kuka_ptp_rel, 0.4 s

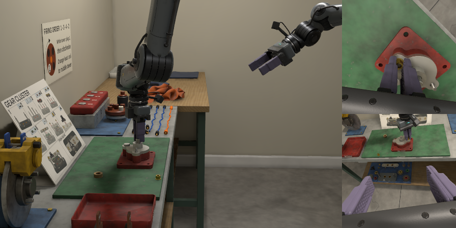R joints 47 40 -69 96 -54 17 -149, 408 -22 328, -19 81 -55, 98 22 -2, 94. L joints -3 9 20 79 -42 -76 139, 374 388 83, 0 0 -100, -88 -47 0, 12. Torso joints 663. Camera -1254 200 566, 97 5 -23, 5 -100 0

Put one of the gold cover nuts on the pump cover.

R: PTP_REL {A1 -0.02, A2 0.00, A3 -0.03, A4 -0.06, A5 0.02, A6 0.01, A7 -0.07}
L: PTP_REL {A1 1.68, A2 9.04, A3 -8.32, A4 -3.78, A5 -16.16, A6 7.60, A7 -22.05}
L: GRIP(0.0)
